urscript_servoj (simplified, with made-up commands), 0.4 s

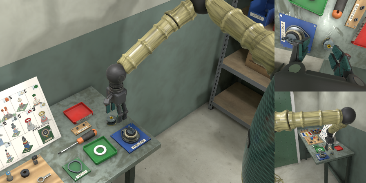R joints 99 53 53 102 89 59 -7, 712 -341 87, 0 0 -100, 81 -58 0, 71. Torso joints 810. Camera 411 780 1201, 14 -75 -64, -98 -22 4
servoj([1.7222, 0.9218, 0.9165, 1.7781, 1.5492, 1.0344, -0.1193])
rq_move(94)
set_torso([0.810])

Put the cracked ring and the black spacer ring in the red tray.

servoj([1.7641, 0.9581, 0.9160, 1.9806, 1.4738, 1.0805, 0.0570])
set_torso([0.811])
